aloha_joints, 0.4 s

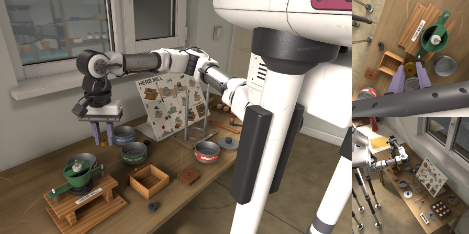R joints 2 98 -80 113 -78 96 -43, 493 364 227, -1 0 -100, 43 90 -1, 26. Torso joints 648. Base. Camera -105 416 590, 81 -38 -45, -42 -91 2
[0.041, 1.713, -1.394, 1.972, -1.360, 1.677, -0.743, 0.24, 0.648, 0.000, 0.000, 0.000]

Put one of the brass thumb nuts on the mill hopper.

[-0.151, 1.709, -1.418, 1.808, -1.393, 1.683, -1.031, 0.00, 0.648, 0.000, 0.000, 0.000]
